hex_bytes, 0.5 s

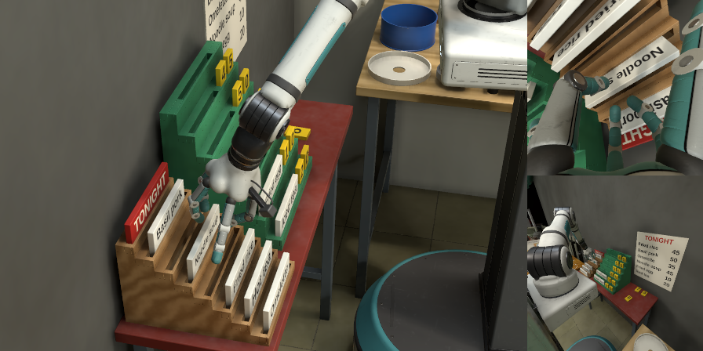R -105 1007 1290, -39 92 10, -89 -40 22, 36, tips 0 -27 147, 112 -37 130, 15 21 146, -15 21 147, -112 -37 129. Base. Camera 1191, -1 58 82, 100 1 0

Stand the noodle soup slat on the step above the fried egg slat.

8AF830868848801809C54800800800800800800800800800800800800800800800800800800
